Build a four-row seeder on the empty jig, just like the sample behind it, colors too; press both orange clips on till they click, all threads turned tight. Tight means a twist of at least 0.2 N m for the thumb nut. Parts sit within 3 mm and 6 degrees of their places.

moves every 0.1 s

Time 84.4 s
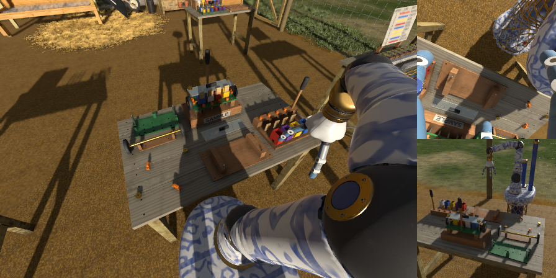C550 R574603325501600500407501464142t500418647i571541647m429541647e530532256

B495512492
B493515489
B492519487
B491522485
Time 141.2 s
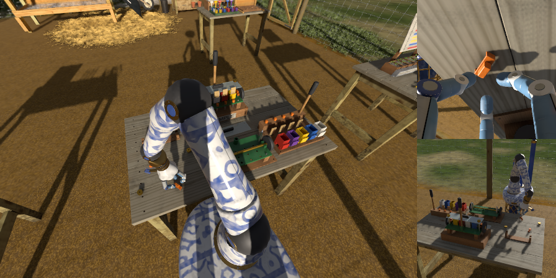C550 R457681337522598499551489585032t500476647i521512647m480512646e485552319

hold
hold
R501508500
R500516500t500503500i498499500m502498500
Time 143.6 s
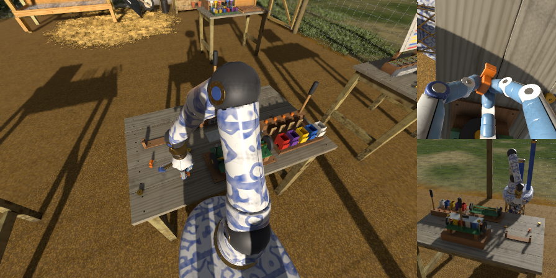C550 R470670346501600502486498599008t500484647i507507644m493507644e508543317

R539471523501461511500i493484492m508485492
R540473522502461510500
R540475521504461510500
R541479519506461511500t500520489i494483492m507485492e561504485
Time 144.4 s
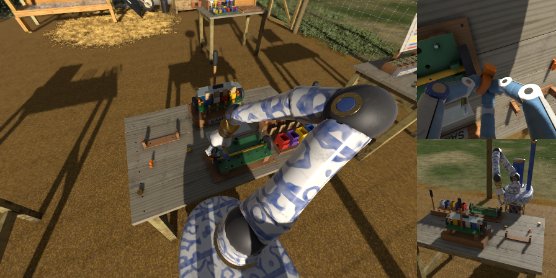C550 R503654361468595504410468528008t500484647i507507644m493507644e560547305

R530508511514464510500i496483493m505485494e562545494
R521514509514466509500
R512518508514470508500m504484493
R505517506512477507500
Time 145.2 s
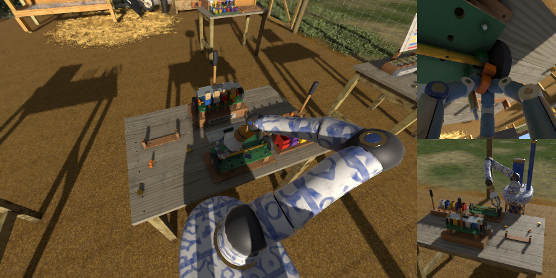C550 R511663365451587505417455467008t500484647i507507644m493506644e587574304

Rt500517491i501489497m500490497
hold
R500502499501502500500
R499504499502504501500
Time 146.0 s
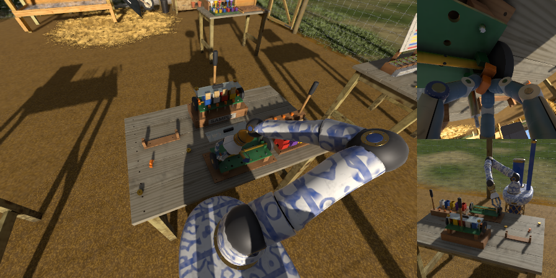C550 R510665364450586511416455471008t500484647i507507644m492507645e587572303

R500505500
R500505500
R500505500
R500505500
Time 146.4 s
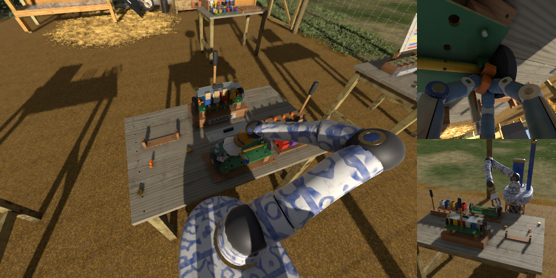C550 R510668364450586511416454471008t500484647i507507644m492507645e587573304

R500504500
hold
hold
hold
Rt500509496i500496499m501496499
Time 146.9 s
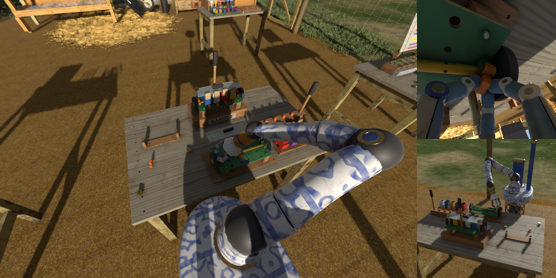C550 R510668364450586511416454471008t500484647i507507644m492507644e587573304

Rt500501500i501500500m501500500
Rt500499500m499500500
Rt500498500i502501500m498500500
Rt500498499i503501500m497500500
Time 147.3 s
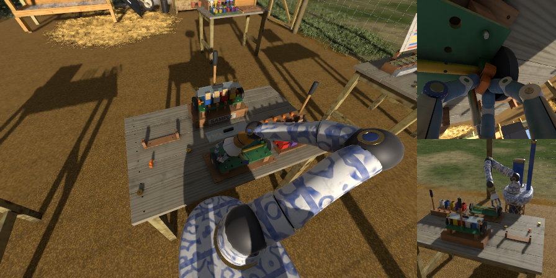C550 R510668364450586511416455471011t500481647i507507644m492508645e587573304

Rt500498499i504502500m497501500
Rt500498499i504503501m497501500
Ri504503501
R500498500t500501500i504504502
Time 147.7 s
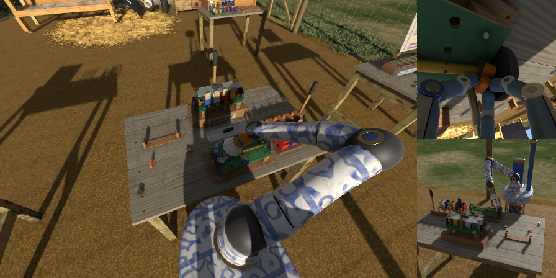C550 R510668364450586511416455471016t500479646i510507643m489509645e587573304

R499494500
R499491500
R499490500i502503501
R500490500t500505500i501499503m500498502
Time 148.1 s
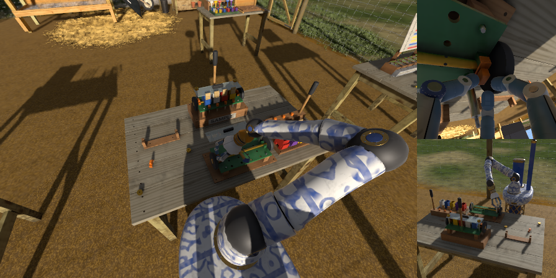C550 R510665364450586511416455471017t500480646i512510645m488509645e587572303

R500490500i501499502
R500493500t500505500i499497501
Rt500505500i496497500m503497500
Rt500505500i496497500m504497500
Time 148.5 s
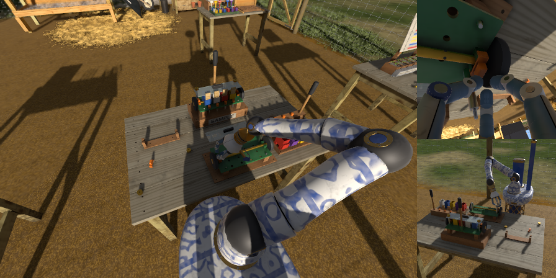C550 R510662364450586511416455471010t500487647i511507647m489506647e587571301

Rt500505500i496497500m504497500
Rt500505500i496497500m504498500
Rt500505500i496497500m505498500
R500500500500500498500t500505500i495497500m504498500
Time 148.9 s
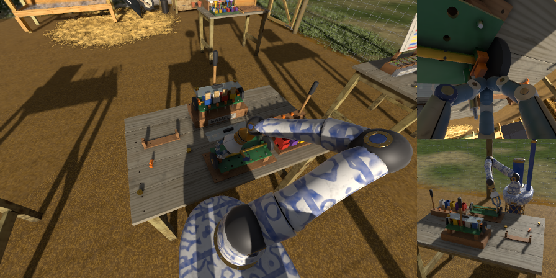C550 R510663364450586511416455471001t500492647i508504647m493504647e587571301

R499500500499499493500t500504498i495497497m505497497
R498501501498498488500t500505497i494496496m506496496
R497501501497497484500t500505497i493496496m507496496
R497501501497497482500t500505498
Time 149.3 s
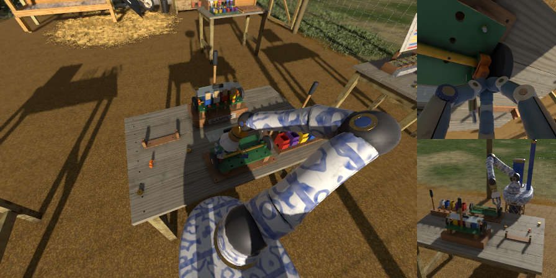C550 R510663364466594507410469470000t500493647i507504647m494504647e578563307

R497501501497497481500
R497501501498496481500
R497501501498497483500e466486518
R498501501498498485500
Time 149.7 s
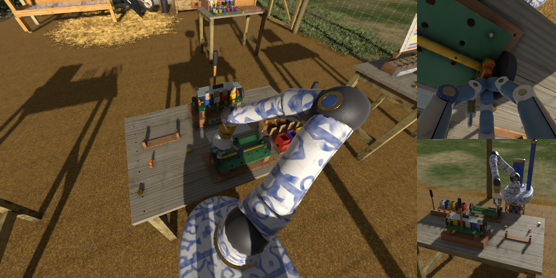C550 R509664365490599502406492466000t500493647i507504647m494504647e562554315

R499501500498498489500
R499502500499498493500
R500505500
R500506500500500498500
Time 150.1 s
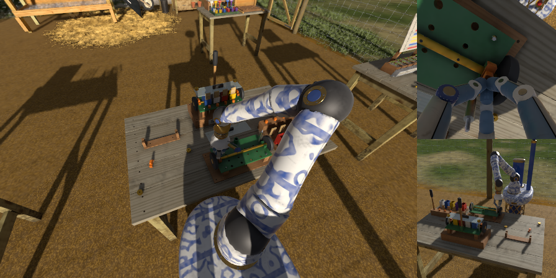C550 R509666365499600501407499464000t500493647i507504647m494504647e556553319

R500507500i494497497m506497497
R500509500
R501511500
R501511500
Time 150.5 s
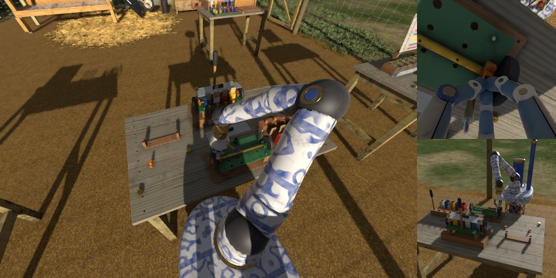C550 R509666365500600501406500465000t500492647i507503646m494503646e555553321

R501511500t500504498
Rt500509495i489495494m512495494
Rt500520487i476487482m524487482
Rt500530478i465482468m535481467
R501504500t500530478i465481467m535480467
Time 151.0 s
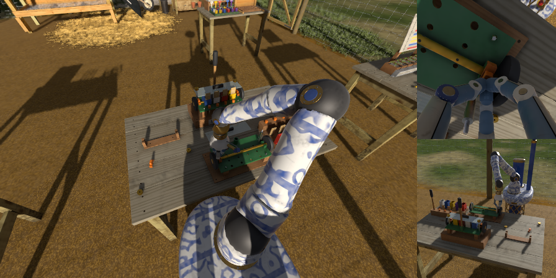C550 R509666365500600501406500465000t500494646i505502645m495503645e555553321

R501493499499502500500
R497482498500509500500t500526481i469483472m531482472
R491473497502521500500t500509492i486492488m514492488
R482474495502531500500t500490499i507505499m492505499
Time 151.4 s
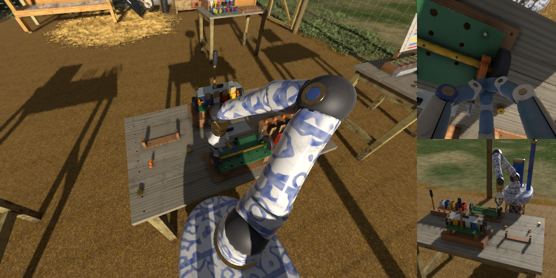C550 R506658364500600503401501485000t500493646i506502645m495502645e552549316

R473480494502537500500t500483501i515510501m484509501e471481489
R465489493502538500500e467486496
R459496493502539500500m489507502e464491502
R457502494503540501500t500496500i505503501e463495506
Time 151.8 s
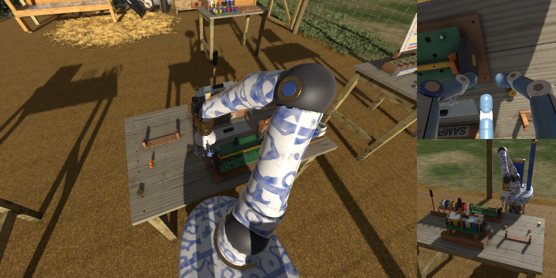C550 R491654362502600505408500540030t500477647i519512646m480511647e538542313

R459506496503540501500e465498509
R461508499503539502500e467502511
R463510502504539502500e468505512
R464511504504540502500e468506513
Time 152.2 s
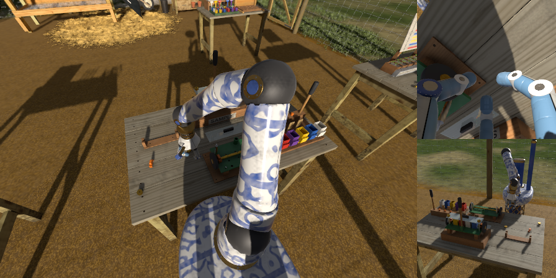C550 R475658362504600508444496583032t500476647i520512647m480512646e523543318

R466512505504539503500e469508512
R466513505505539503500e468509511
R465514505505540503500
R464514505505539504500
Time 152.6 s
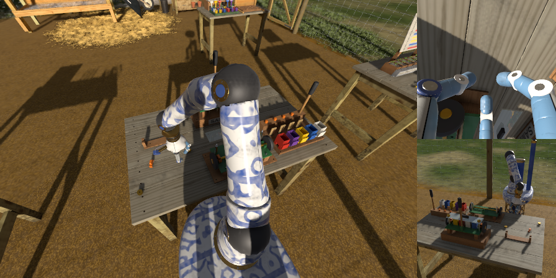C550 R460664364506599511499489599032t500476647i520512647m479512646e510547323

R463514504505539504500
R463514504505539504500
R462514504506540504500
R462515504506539505500
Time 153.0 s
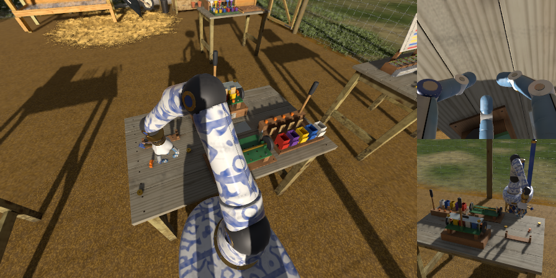C550 R445670366508599514553484583032t500476647i520512647m479512646e494553325

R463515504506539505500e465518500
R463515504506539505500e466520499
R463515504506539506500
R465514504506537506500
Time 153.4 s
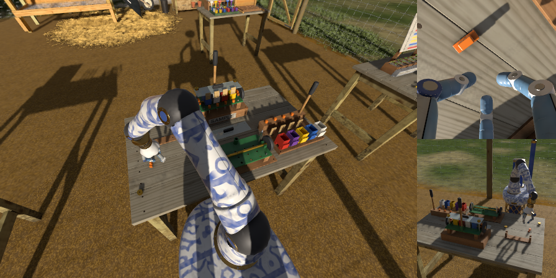C550 R429677368509598517590485540032t500476647i521512647m479512646e479561325

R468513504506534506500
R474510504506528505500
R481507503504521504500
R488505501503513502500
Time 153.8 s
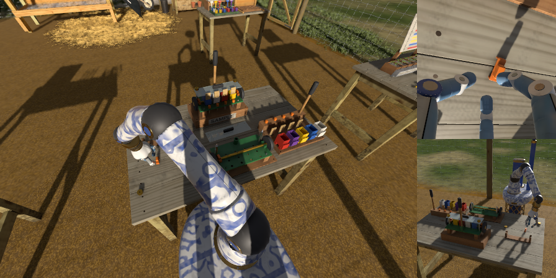C550 R419680369510598519599489504032t500476647i521512647m479512646e468569322

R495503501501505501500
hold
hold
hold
